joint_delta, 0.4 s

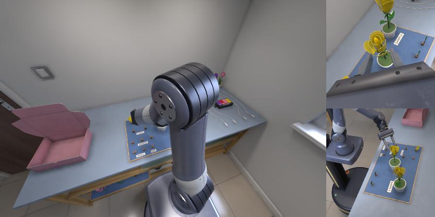R joints -23 21 112 -70 50 118, 481 1 232, 53 -56 -63, -72 -69 1, 48. Torso joints 523. Base. Camera 18 128 751, 67 -23 -70, -32 -95 0

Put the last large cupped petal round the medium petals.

R459494454606532388500
